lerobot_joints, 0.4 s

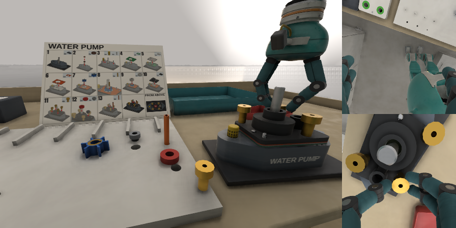R joints 59 105 -46 122 104 -82 27, 343 -396 110, -1 0 -100, 99 16 -1, 21, tips 0 -19 145, 12 17 146, -12 20 146. L joints 138 85 -82 101 -51 115 -37, 344 276 397, 0 0 -100, 0 -100 0, 126, tips 0 75 145, 12 -74 147, -12 -74 147. Torso joints 471. Base. Head -29 18. Camera 190 -45 186, 83 -45 -31, -48 -88 0
{"right_j1.pos": 58.7, "right_j2.pos": 105.4, "right_j3.pos": -46.5, "right_j4.pos": 122.4, "right_j5.pos": 103.6, "right_j6.pos": -82.4, "right_j7.pos": 27.3, "right_grip.pos": 17, "right_thumb_x.pos": 0.0, "right_thumb_y.pos": -19.3, "right_thumb_z.pos": 144.7, "right_index_x.pos": 11.5, "right_index_y.pos": 17.5, "right_index_z.pos": 145.9, "right_middle_x.pos": -11.5, "right_middle_y.pos": 19.9, "right_middle_z.pos": 146.2, "left_j1.pos": 138.4, "left_j2.pos": 84.7, "left_j3.pos": -82.3, "left_j4.pos": 100.6, "left_j5.pos": -50.8, "left_j6.pos": 114.7, "left_j7.pos": -36.6, "left_grip.pos": 100, "left_thumb_x.pos": 0.0, "left_thumb_y.pos": 75.1, "left_thumb_z.pos": 145.4, "left_index_x.pos": 11.5, "left_index_y.pos": -74.1, "left_index_z.pos": 146.5, "left_middle_x.pos": -11.5, "left_middle_y.pos": -74.1, "left_middle_z.pos": 146.5, "t1.pos": 471.4, "forward.pos": 0.0, "left.pos": 0.0, "turn_left.pos": 0.0, "pan.pos": -28.6, "tilt.pos": 18.3}

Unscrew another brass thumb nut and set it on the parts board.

{"right_j1.pos": 58.4, "right_j2.pos": 105.1, "right_j3.pos": -45.9, "right_j4.pos": 122.4, "right_j5.pos": 103.6, "right_j6.pos": -82.9, "right_j7.pos": 71.3, "right_grip.pos": 16, "right_thumb_x.pos": 0.0, "right_thumb_y.pos": -18.2, "right_thumb_z.pos": 144.3, "right_index_x.pos": 11.5, "right_index_y.pos": 17.5, "right_index_z.pos": 145.9, "right_middle_x.pos": -11.5, "right_middle_y.pos": 18.9, "right_middle_z.pos": 145.9, "left_j1.pos": 138.5, "left_j2.pos": 84.7, "left_j3.pos": -82.3, "left_j4.pos": 100.6, "left_j5.pos": -50.8, "left_j6.pos": 114.7, "left_j7.pos": -36.6, "left_grip.pos": 100, "left_thumb_x.pos": 0.0, "left_thumb_y.pos": 75.1, "left_thumb_z.pos": 145.4, "left_index_x.pos": 11.5, "left_index_y.pos": -74.1, "left_index_z.pos": 146.5, "left_middle_x.pos": -11.5, "left_middle_y.pos": -74.1, "left_middle_z.pos": 146.5, "t1.pos": 471.4, "forward.pos": 0.1, "left.pos": 0.0, "turn_left.pos": 0.0, "pan.pos": -28.4, "tilt.pos": 18.2}
